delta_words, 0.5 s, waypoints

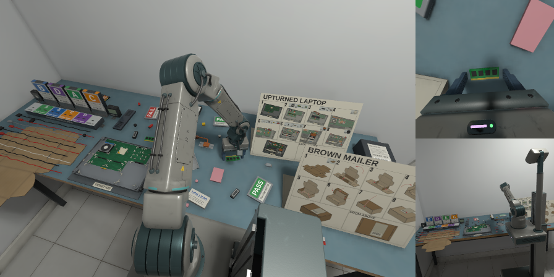R 121 759 548, 0 100 0, -99 0 -14, 82. Base. Head -74 49. Camera 771, 0 75 66, 100 0 0

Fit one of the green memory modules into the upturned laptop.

R right 0 tipaway 0 close 21 B500500500
